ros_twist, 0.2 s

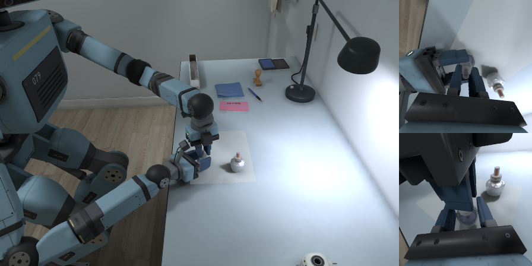R 650 -183 44, 77 61 -15, 62 -78 0, 44. L 654 -180 77, 0 0 -100, 93 36 0, 18. Camera 664 -948 739, -2 79 -61, 100 -1 -4

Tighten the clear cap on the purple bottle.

right_twist: {linear: {x: 0.000, y: 0.000, z: 0.000}, angular: {x: 0.00, y: 0.00, z: 0.00}}
right_gripper: {position: 0.037}
left_twist: {linear: {x: 0.003, y: 0.000, z: -0.002}, angular: {x: 0.00, y: -0.01, z: 0.01}}
left_gripper: {position: 0.000}
